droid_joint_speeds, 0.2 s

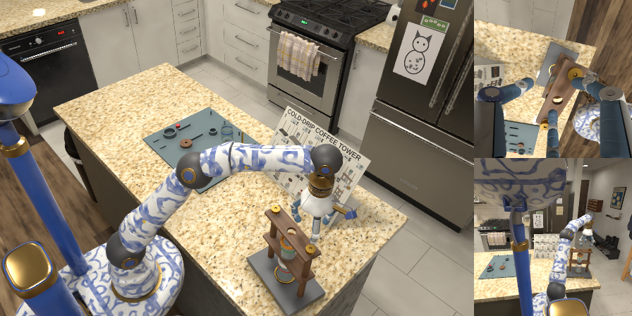R joints 18 37 -47 53 27 99 144, 463 -338 322, 1 0 -100, -95 31 -1, 69, tips 0 -43 146, 37 21 146, -37 21 147. Torso joints 589. Base. Camera -106 -675 1163, 48 55 -68, 75 -66 0

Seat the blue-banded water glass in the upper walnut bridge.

[-0.14, 0.00, 0.36, -0.18, -0.12, 0.00, -1.15, 0.49, 0.000, 0.000, 0.000, 0.000, 0.000, 0.000, 0.000, 0.000, 0.000, 0.000, 0.000, 0.000, 0.00]
